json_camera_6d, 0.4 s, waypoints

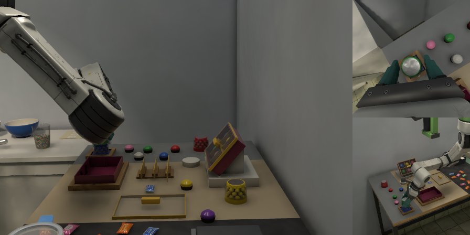R -252 55 1278, 25 68 69, 92 6 -39, 66. Base. Camera 403, -3 -97 -22
{"arm": {"position": [-0.252, 0.055, 1.278], "rotation": [0.304, -0.731, 0.611, 0.920, 0.057, -0.389], "gripper": 0.066}, "base": [0.000, 0.000, 0.000]}

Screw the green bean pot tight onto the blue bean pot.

{"arm": {"position": [-0.254, 0.062, 1.278], "rotation": [0.107, -0.579, 0.808, 0.991, -0.007, -0.136], "gripper": 0.066}, "base": [0.000, 0.000, 0.000]}
